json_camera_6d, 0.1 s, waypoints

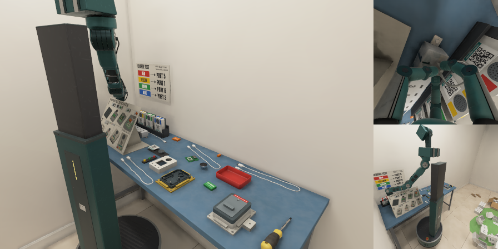R -457 -21 1642, 30 77 57, 65 -60 47, 9, tips 0 -3 143, 16 9 152, -15 9 151. Base. Camera 1404, 0 -94 -33
{"arm": {"position": [-0.457, -0.021, 1.642], "rotation": [-0.697, -0.233, 0.678, 0.653, -0.597, 0.466], "gripper": 0.009, "thumb": [0.000, -0.003, 0.143], "index": [0.016, 0.009, 0.152], "middle": [-0.015, 0.009, 0.151]}, "base": [0.000, 0.000, 0.000]}

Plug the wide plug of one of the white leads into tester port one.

{"arm": {"position": [-0.457, -0.022, 1.642], "rotation": [-0.697, -0.233, 0.678, 0.653, -0.597, 0.465], "gripper": 0.009, "thumb": [0.000, -0.004, 0.143], "index": [0.014, 0.008, 0.151], "middle": [-0.015, 0.009, 0.151]}, "base": [0.000, 0.000, -0.001]}
